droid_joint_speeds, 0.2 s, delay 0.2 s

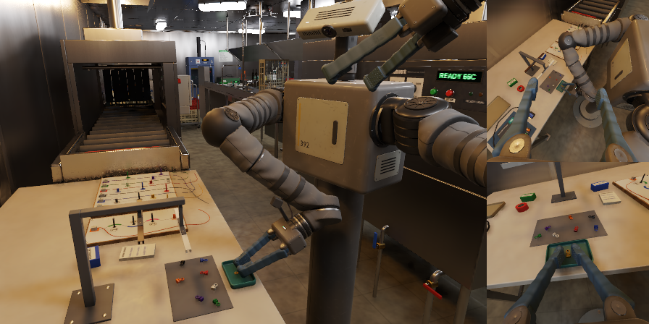R joints 91 -23 -132 116 112 -147 44, 385 32 22, 85 -25 -47, -28 -96 0, 15. L joints 69 61 1 125 -89 125 -48, 285 235 476, 20 -75 -64, -98 -14 -14, 124. Camera 771 606 501, -54 -79 -29, -82 57 -1

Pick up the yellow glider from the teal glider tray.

[0.03, 0.00, 0.01, 0.03, 0.02, 0.01, 0.01, 0.88, 0.00, 0.00, 0.00, 0.00, 0.00, 0.00, 0.00, 0.00]
